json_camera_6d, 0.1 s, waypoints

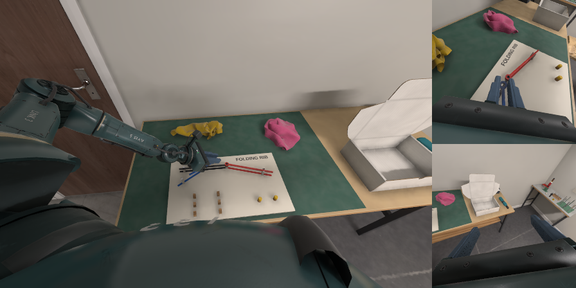R 602 153 -48, 46 -24 86, 87 -10 -49, 110. L 0 57 689, 74 14 66, 41 69 -60, 16. Base. Head 24 48. Camera 634, 0 -67 -75
{"right": {"position": [0.602, 0.153, -0.048], "rotation": [-0.200, -0.965, -0.167, 0.867, -0.096, -0.489], "gripper": 0.110}, "left": {"position": [0.000, 0.057, 0.689], "rotation": [0.532, -0.714, -0.455, 0.407, 0.687, -0.602], "gripper": 0.016}, "base": [0.000, 0.000, 0.000], "head": [0.421, 0.843]}

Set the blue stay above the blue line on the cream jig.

{"right": {"position": [0.602, 0.153, -0.048], "rotation": [-0.200, -0.965, -0.166, 0.867, -0.096, -0.489], "gripper": 0.110}, "left": {"position": [-0.028, 0.060, 0.686], "rotation": [0.523, -0.728, -0.443, 0.439, 0.676, -0.593], "gripper": 0.000}, "base": [0.000, 0.000, 0.000], "head": [0.421, 0.843]}
